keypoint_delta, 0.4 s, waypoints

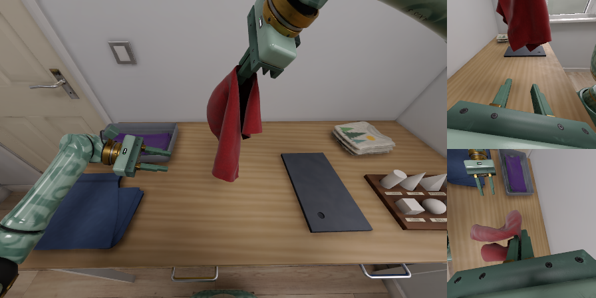R 33 125 332, -39 81 44, -2 -49 87, 2. L -179 366 304, 93 36 9, 0 25 -97, 40. Base. Head 0 46. Camera 552, 0 72 70, 100 0 0

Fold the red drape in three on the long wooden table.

R500465502499503497499499505 L500465501500501501499501501 B500500500
